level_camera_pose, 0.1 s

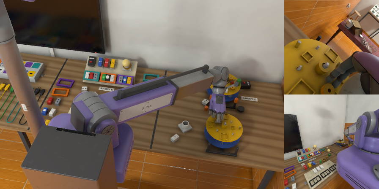R 378 1211 1003, 0 100 1, -8 1 -100, 32, tips 15 23 122, 23 71 123, 6 69 123, -8 29 69, -17 31 61. Base. Camera 1312, 0 72 69, 100 0 0
R594803501500600501492501400032t500500500i500500500m500500500r500500500l500500500 B500500500

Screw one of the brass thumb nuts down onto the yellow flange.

R594803501500600501548500413030t500502500i500500499r500501503l500501505
